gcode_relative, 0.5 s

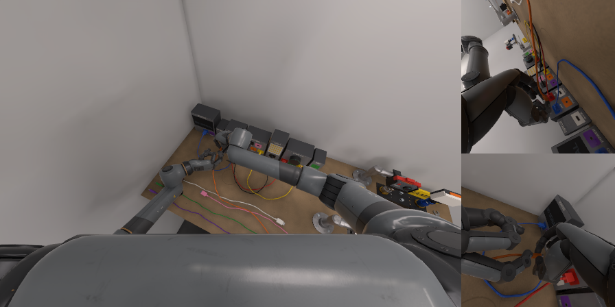R 556 46 897, 3 6 -100, 82 57 6, 0, tips 16 35 107, 25 54 109, 6 45 63, -14 42 57. L 516 84 916, 93 -33 -17, 34 94 1, 38, tips 15 -22 123, 26 -79 125, 6 -74 124, -12 -33 68. Base. Head 0 58. Camera 119 1 1547, 53 0 -85, 0 -100 0

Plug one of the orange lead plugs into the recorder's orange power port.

T2 G91 G1 X12.7 Y-21.9 Z-9.7 A-0.9 B-3.0 C0.0 S38.1
